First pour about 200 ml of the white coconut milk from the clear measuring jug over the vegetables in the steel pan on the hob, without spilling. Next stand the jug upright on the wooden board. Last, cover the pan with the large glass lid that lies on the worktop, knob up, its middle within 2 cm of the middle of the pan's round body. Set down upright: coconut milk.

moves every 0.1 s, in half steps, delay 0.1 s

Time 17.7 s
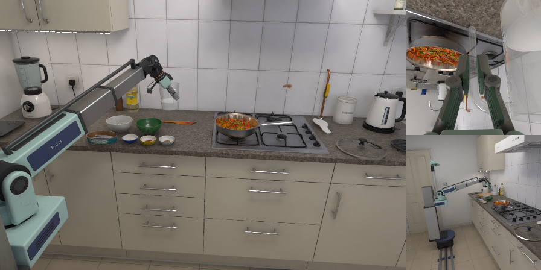C524 R469614638554582522457504590009e426574605

R625492454500492500500
R625492454500492500500
R623492453500492498500
R623492451500494498500
R623492451500494500500
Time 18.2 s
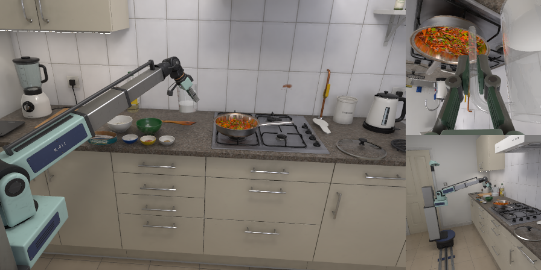C524 R496613628553582524451506587009e450573595

R625492454500492500500
R625492454500492500500
R625490454500492498500
R623488453497492495500
R623486453493492494500
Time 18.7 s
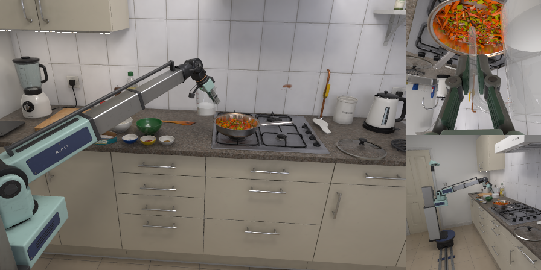C524 R523612617552581525446509584009e475572586

R623482453486492489500
R625476454481494486500
R620470457476494480500
R614466457472494478500
R603464461469494475500
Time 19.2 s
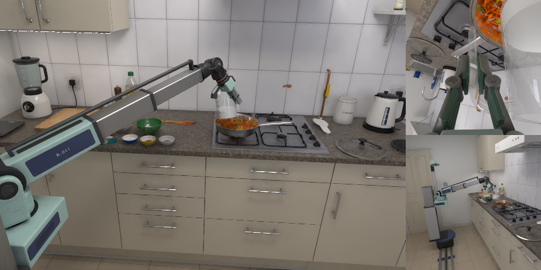C524 R550608607560579516444527578009e497570581

R596464464467494472500
R587466468467494472500
R580466470471494475500
R567470476476496480500
R551476481481498486500
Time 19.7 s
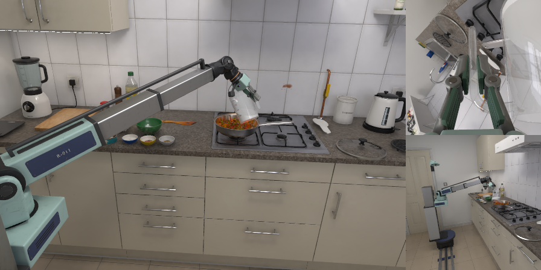C524 R570601599574567500449556565009e509569583

R529486488490498492500
hold
R502494498
R498496502500500500500
R498496502
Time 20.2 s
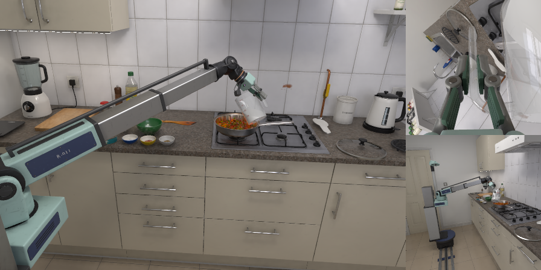C524 R575599597577563496451563560009e513569583

hold
R498496500500500500500
R495494503495500495500
R492492507490500490500
R487490513483500484500
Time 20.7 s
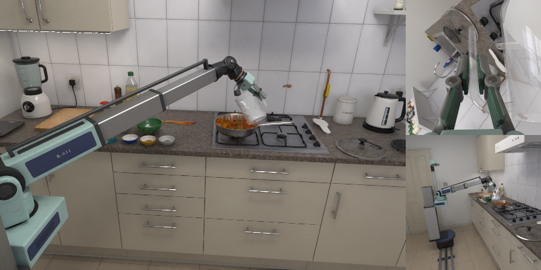C524 R575599598579562495452566559009e513569584

R484488517479500483500
R481490520476500480500
R479492522476500480500
R481496520478500481500
R482496519481500484500
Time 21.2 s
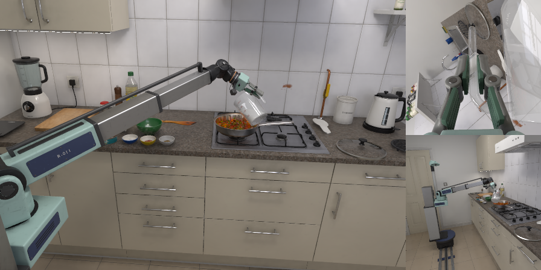C524 R572598602586548485463581546009e506574592

R486496515487500487500
R490498510492500492500
R492498507493500494500
R492498507495500495500
R492498507493500494500
